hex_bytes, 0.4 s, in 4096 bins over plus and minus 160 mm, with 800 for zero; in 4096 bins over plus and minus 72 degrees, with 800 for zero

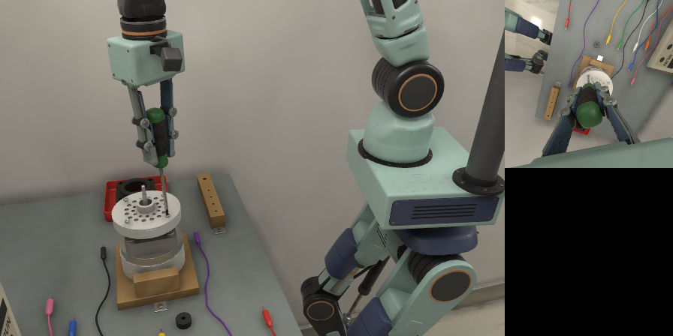R -155 347 658, 0 100 -1, -63 -1 -77, 26. Base. Camera 642, 0 51 86, 100 0 0

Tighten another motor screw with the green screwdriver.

7F57FA7FE80180CD42FFF800800800
